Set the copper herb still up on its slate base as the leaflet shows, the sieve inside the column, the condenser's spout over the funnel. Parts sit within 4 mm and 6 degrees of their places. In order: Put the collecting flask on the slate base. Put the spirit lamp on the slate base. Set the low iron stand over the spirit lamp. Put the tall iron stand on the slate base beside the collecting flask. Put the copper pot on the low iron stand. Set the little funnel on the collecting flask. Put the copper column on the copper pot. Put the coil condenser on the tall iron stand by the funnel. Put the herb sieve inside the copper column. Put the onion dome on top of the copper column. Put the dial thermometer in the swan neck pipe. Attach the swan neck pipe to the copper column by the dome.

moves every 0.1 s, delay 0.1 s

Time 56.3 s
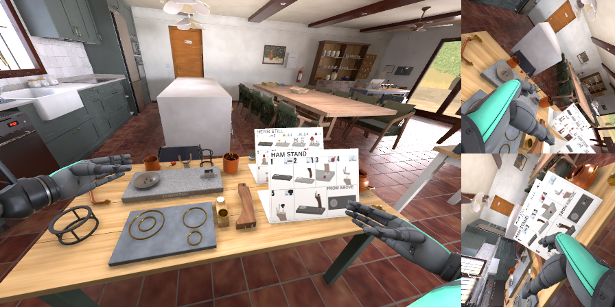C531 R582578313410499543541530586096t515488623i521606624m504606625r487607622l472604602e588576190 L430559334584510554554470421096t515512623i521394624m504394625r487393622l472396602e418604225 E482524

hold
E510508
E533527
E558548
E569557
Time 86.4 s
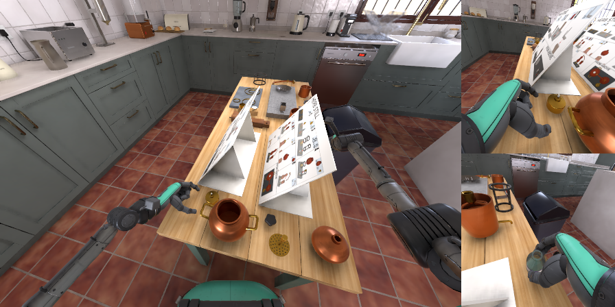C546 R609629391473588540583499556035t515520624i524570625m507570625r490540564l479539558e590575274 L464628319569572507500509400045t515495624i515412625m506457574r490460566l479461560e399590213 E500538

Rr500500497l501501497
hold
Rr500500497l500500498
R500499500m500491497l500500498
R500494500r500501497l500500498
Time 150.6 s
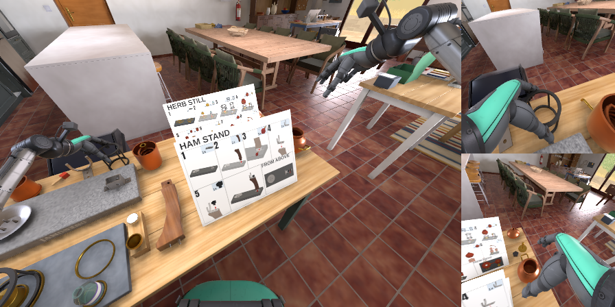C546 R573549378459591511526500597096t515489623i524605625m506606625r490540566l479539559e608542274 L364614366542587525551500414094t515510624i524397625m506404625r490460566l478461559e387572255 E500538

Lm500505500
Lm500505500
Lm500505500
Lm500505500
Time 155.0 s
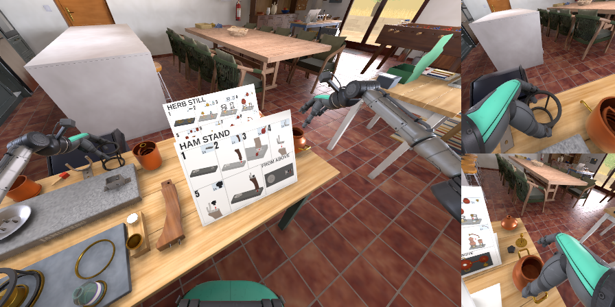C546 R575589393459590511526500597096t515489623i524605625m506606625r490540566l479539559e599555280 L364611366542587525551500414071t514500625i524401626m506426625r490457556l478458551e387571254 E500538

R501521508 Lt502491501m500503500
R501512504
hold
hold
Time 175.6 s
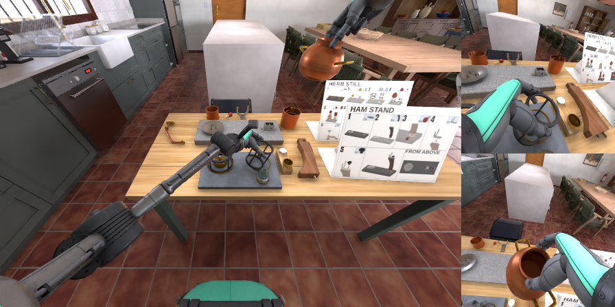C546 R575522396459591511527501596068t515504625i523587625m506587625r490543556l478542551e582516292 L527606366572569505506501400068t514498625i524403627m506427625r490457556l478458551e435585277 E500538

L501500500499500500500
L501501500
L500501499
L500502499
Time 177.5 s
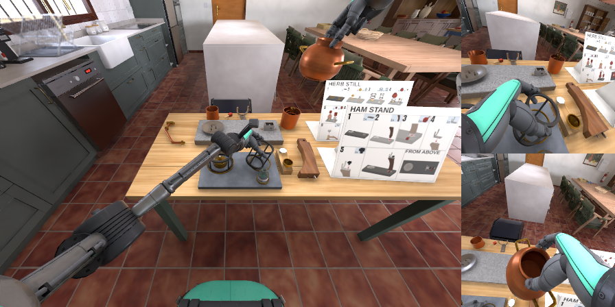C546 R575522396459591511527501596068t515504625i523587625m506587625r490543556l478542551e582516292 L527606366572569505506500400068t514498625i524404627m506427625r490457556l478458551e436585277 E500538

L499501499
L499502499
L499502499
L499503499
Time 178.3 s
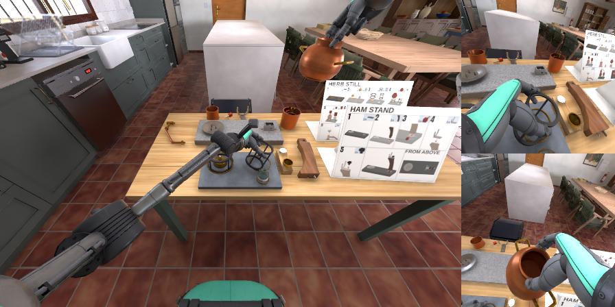C546 R575522396459591511527501596068t515504625i523587625m506587625r490543556l478542551e582517292 L527607366572569503505499400068t515498625i524403627m506427625r490457556l478458551e436584278 E500538

hold
hold
L500497499
L500496499
hold
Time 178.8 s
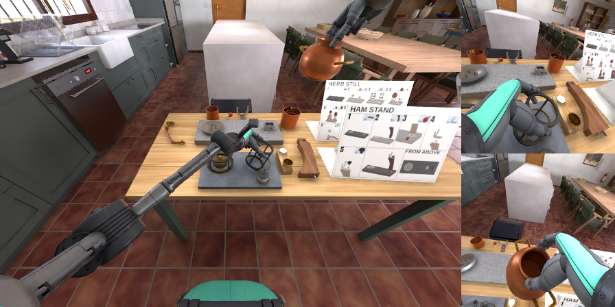C546 R575522396459591511527501596068t515504625i523587625m506587625r490543556l478542551e582516292 L527606366572569503505499400068t515498625i524403627m506427625r490457556l478458551e436584278 E500538

hold
hold
L500498499
L501498500
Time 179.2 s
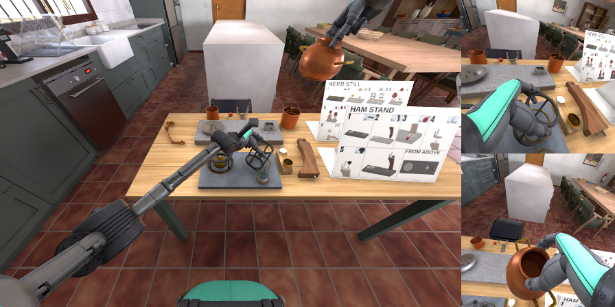C546 R575522396459591511527501596068t515504625i523587625m506587625r490543556l478542551e582516292 L527606366572569503505499400067t514498625i524403627m506427625r490457556l478458551e436584278 E500538

L501498500499500501500
L501498500
L501499500499500500500
L501501499
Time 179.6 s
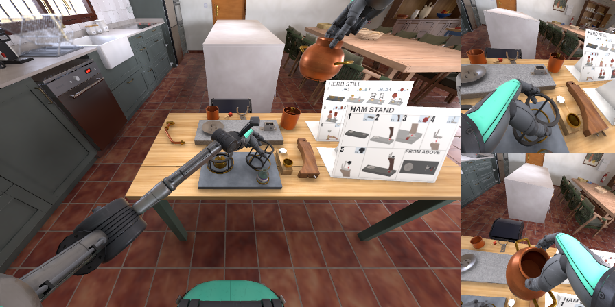C546 R575522396459591511527501596068t515504625i523587625m506587625r490543556l478542551e582516292 L528606366571570502505498400067t514498625i524404627m506427625r490457556l478458551e436584278 E500538

L500501499
L499502499
L499503499t502492501
L500498499
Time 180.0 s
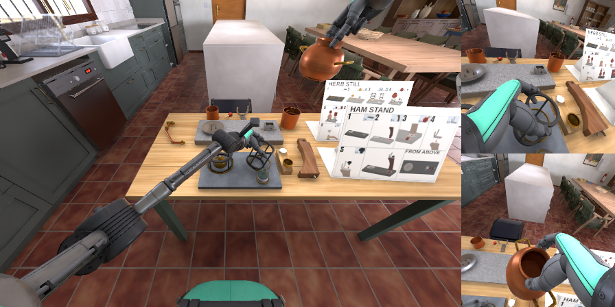C546 R575522396459591511527501596068t515504625i523587625m506587625r490543556l478542551e582516292 L528607367572570502505498400067t515498625i524403627m506427625r490457556l478458551e437584278 E500538

L500498499
hold
hold
hold
hold
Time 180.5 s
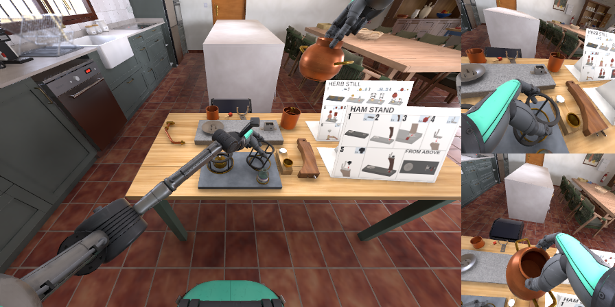C546 R575522396459591511527501596068t515504625i523587625m506587625r490543556l478542551e582516292 L528607366572570502505498400067t516497626i524403627m506427625r490457556l478458551e437584278 E500538

L500497500
L500496500t499493500
hold
L499497499
Li499502500m500503500
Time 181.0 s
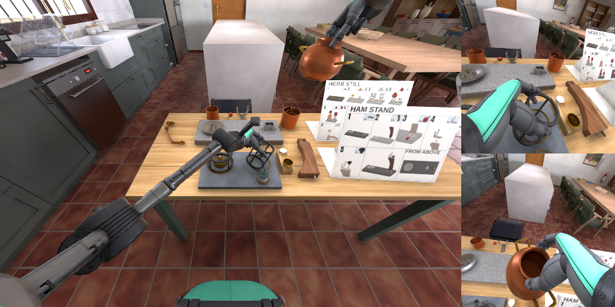C546 R575522396459591511527501596068t515504625i523587625m506587625r490543556l478542551e582516292 L528606367572570502505498400067t514497625i524403627m506427625r490457556l478458551e437584278 E500538

Lt502493501
hold
L499499499499500500500
L498498499498500500500
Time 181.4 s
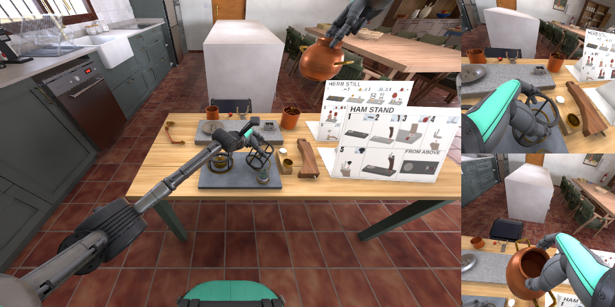C546 R575522396459591511527501596068t515504625i523587625m506587625r490543556l478542551e582516292 L528606367572570502505498400066t514497625i524404627m506428625r490457556l478458551e437584279 E500538

L497498499498501500500
L498499499498501500500
L499500499
L500500499
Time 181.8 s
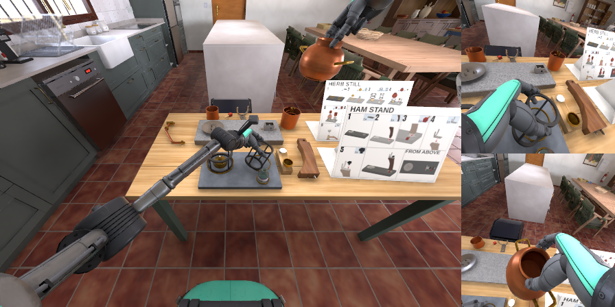C546 R575522396459591511527501596068t515504625i523587625m506587625r490543556l478542551e582516292 L527606366572570499504495400067t514497625i524404627m506428625r490457556l478458551e436583279 E500538

L499502499
L499503499
L500498499
L500498499
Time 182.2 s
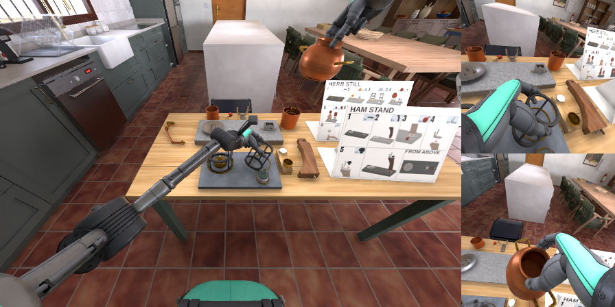C546 R575522396459591511527501596068t515504625i523587625m506587625r490543556l478542551e582516293 L527606367572570499504495400066t515497625i524404627m506428625r490457556l478458551e436583279 E500538

hold
hold
hold
Lt500491500i499501499m501503499
hold
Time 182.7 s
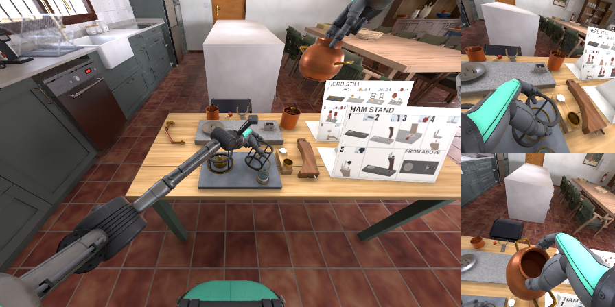C546 R575522396459591511527501596068t515504625i523587625m506587625r490543556l478542551e582516292 L527606366572570499504494400066t515497625i524404627m506428625r490457556l478458551e436583279 E500538

L500497499
L500496499
hold
hold
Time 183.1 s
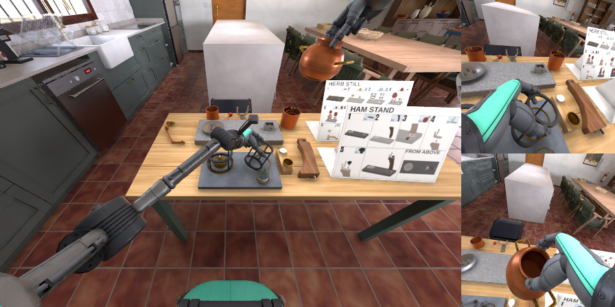C546 R575522396459591511527501596068t515504625i523587625m506587625r490543556l478542551e582516292 L527606366572570499504494400065t514496625i524405627m506428625r490457556l478458551e436583279 E500538

hold
hold
hold
L500498499
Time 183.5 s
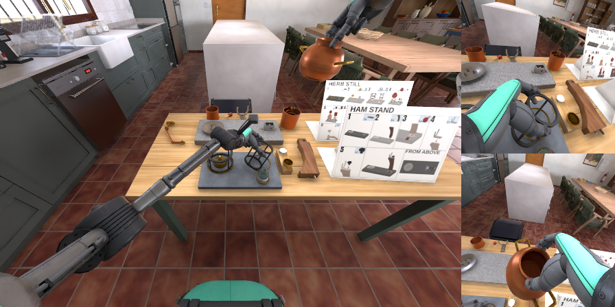C546 R575522396459591511527501596068t515504625i523587625m506587625r490543556l478542551e582516292 L527606366572570499504494400065t514496625i524404627m506428625r490457556l478458551e436583279 E500538

hold
hold
L500498499
L501498499499500500500
L501498498
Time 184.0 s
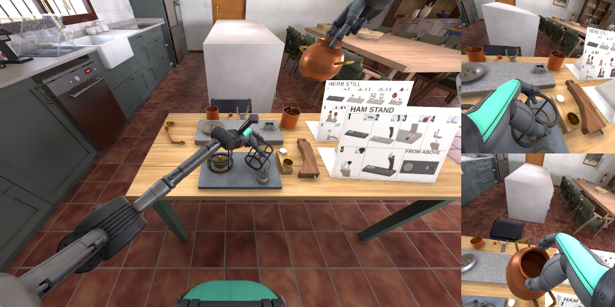C546 R575522396459591511527501596068t515504625i523587625m506587625r490543556l478542551e582516292 L527606366572570499504494400065t514496625i524404627m506428625r490457556l478458551e437583279 E500538

L500500498499499500500t502493500i498501499
L499502499t502492500i498502499m501504499
L499502499i499503499
L500502499t502491501i499503499m501505500
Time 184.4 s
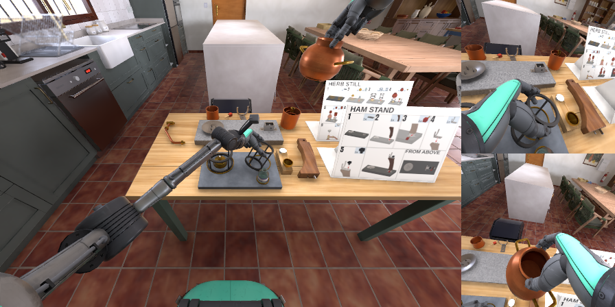C546 R575522396459591511527501596068t515504625i523587625m506587625r490543556l478542551e582516292 L527606366572570499505493400064t515496625i523405627m506429625r490457556l478458551e437583279 E500538

L500502499
L500503499t501491500i499506499m500505500
L499503499t501493499i500508500m499506498
Rt502535495m500483497 L500498499t500493499i500509500
